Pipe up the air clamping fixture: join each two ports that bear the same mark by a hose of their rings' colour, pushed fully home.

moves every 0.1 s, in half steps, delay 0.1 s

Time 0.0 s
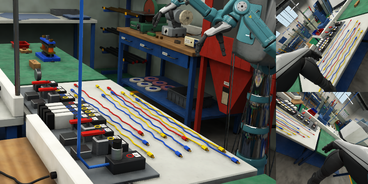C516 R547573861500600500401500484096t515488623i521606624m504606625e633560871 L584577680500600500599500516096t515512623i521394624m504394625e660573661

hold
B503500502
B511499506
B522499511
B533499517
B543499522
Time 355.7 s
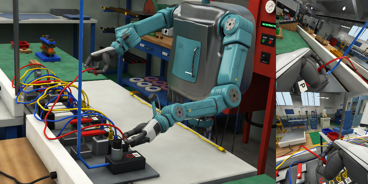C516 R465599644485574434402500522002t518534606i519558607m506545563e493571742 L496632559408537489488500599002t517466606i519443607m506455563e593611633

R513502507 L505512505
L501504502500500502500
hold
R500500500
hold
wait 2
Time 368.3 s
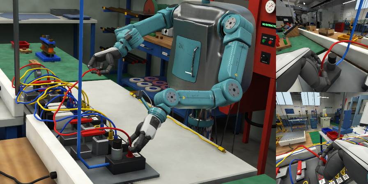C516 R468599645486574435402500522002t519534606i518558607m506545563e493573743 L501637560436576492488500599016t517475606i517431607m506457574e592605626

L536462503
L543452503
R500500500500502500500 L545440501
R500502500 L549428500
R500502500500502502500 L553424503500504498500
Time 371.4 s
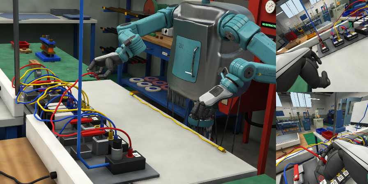C516 R466603645475572436407499536002t518534606i519558607m506545563e494569739 L563619587484596521580500560016t517475606i517431607m506457574e654582624

R489500520500504500500 L483500510500504500500 B501505507
R485500525 L478500513500504500500 B501506509
R482500531500504500500 L473502516500504500500 B501506510
R478500538500506500500 L468500521500506500500 B500507512
R477500544500506500500e480498532 L463498524500506500500 B501508514
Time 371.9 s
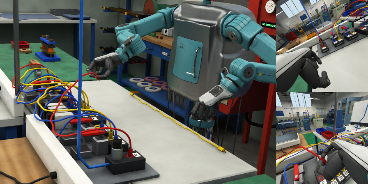C516 R466603645475572435407500536002t518534606i519558607m506545563e492571738 L563620587484597521580500560016t517475606i517431607m506457574e656581621

R476500546500506500500e476496537 L461500525500506500500 B501509516
R473500549500506500500 L457502524500506500500 B501510517
R470500552500508500500 L454500528500508500500 B501511518
R469500556500508500500 L453498531500508500500 B501512519
R469500556500508500500 L453500531500508500500 B501512519
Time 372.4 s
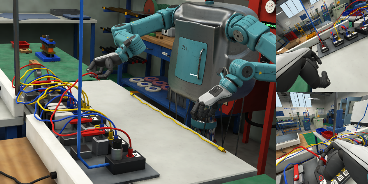C516 R466603645475572435407500536002t518534606i519558607m506545563e488571738 L563619587485597521580500560016t517475606i517431607m506457574e659577613

R469500556500508500500e478496546 L453500531500508500500 B501511519
R469500556500508500500 L453500529500508500500 B501511519
R467500556500508500500 L453500529501508502500 B501511519
R470500554500508498500 L456500528500508502500 B501511518
R473500551502508500500 L456500528500506500500 B501510517
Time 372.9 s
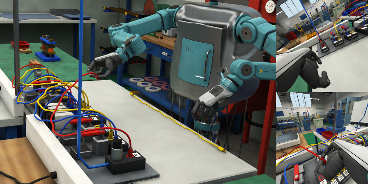C516 R466603645475572435407500536002t518534606i519558607m506545563e484571737 L563619587485597521580500560016t517475606i517431607m506457574e662574605

R473500549502506500500e486494540 L458500527500506500500 B501510516
R475500543500506500500e486492538 L461500525500506500500 B501509515
R478500538500506500500 L468500521500506500500 B501508513
R483502533500504500500 L471500517500506500500 B501507511
R484500529500504500500 L476500515 B501506509
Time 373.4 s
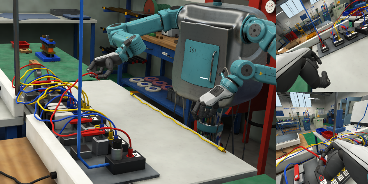C516 R466603644475572435407500536002t518534606i519558607m506545563e482571736 L563619587485597520580500560016t517475606i517431607m506457574e662583603

R486500523 L481500512500502500500 B500504508
R492500515500502500500t499509496i502491495 L487500509500502500500 B500503506
R496500509 L494500507
R496498507500502500500 L493500502
R493500511 L491500504502502500500 B501501502
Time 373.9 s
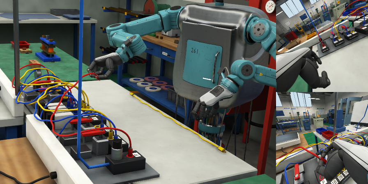C516 R466603644475572435407500536002t517534606i519557607m506545563e482571735 L564619587485597520580500560016t517475606i517431607m506457574e662586603

R491500518500502500500 L485500511 B501503506
R489500526500504500500 L482500514500504500500 B502505509
R485500535500506500500e492494531 L477500519500506500500 B502507511
R481500545500506500500e492492539 L467500525500506500500 B503509514
R477500552500506500500e492492548 L462500530500506500500 B504510517
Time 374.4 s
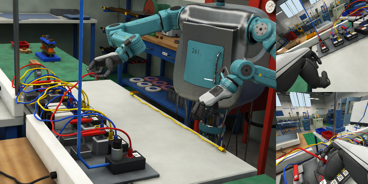C516 R466603645474572436407500537002t516534606i519557607m506545563e481571736 L563619587485597521580500560016t517475606i517431607m506457574e661589602

R475500558500508500500e493496552 L459500533500508500500 B504511519
R472502563500508500500t502510495e492494556 L454502534500508500500 B504512520
R471500567500510500500e493492560 L451500537500508500500 B504512521
R470498571500510500500e495490563 L449500539500510500500 B505513522
R469498573500510500500e496486565 L448500541500510500500 B505513522
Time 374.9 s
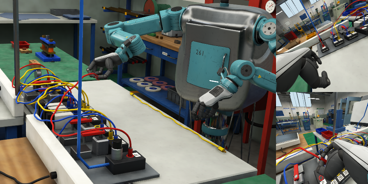C516 R466603645475572435407500536002t517534606i519557607m506545563e480569735 L563619587485597521580500560016t517475606i517431607m506457574e660595600

R470502571500510500500 L448500541500510500500 B504513522
R470502569500508500500 L451500539500508502500 B504513522
R473500567500508500500 L453500538500508502500 B504512521
R474498562500508500500 L456500534500508500500 B504511520
R476500554500508500500 L459500531500508500500 B504510518
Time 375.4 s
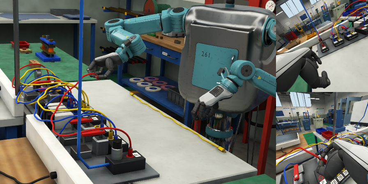C516 R466603645475572435407500536002t517534606i519557607m506545563e480566735 L563619587484597521580500560016t517475606i517431607m506457574e659599598

R478500548500508500500 L465500526500506500500 B504509515
R481500541 L471500524500506500500 B503508513
R485500533500504500500 L477500519 B502506510
R492500523 L484500513500504500500 B501504507
R495500513500502500500 L490500508 B501502504
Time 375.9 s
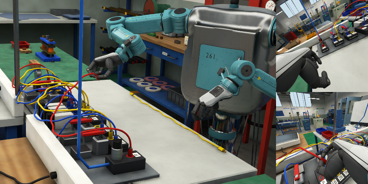C516 R466603644475572435407500536002t517534606i519557607m506545563e482563735 L563619587485597521580500560016t517475606i517431607m506457574e658601597

hold
hold
hold
hold
hold
hold
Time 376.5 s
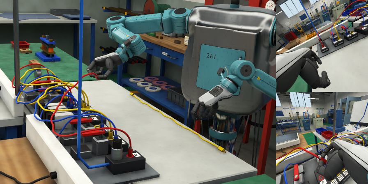C516 R466603645475572435407500537002t517534606i519557607m506545563e482562735 L563619587485597521580500560016t517475606i517431607m506457574e658601597

Re503514503
Re507526506
Re509534506
Re511538505
Re511540505
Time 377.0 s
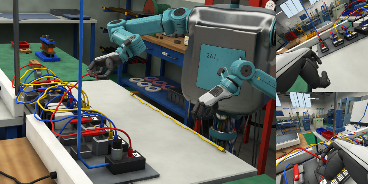C516 R466603645475572435407500537002t517534606i519557607m506545563e483567736 L563620587485597521580500560016t517475606i517431607m506457574e658601597

Rt503510495i501492496e514542503
Re518546502
Re520550501
Re523554500
Re528558497
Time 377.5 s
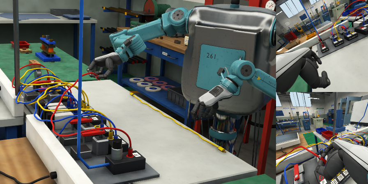C516 R466603645475572435407500537002t519534606i519557606m506545563e487578737 L563619587485597521580500560016t517475606i517431607m506457574e658601597

Re533562494
Re538564489
Re543566484
Re549566479
Re554566474
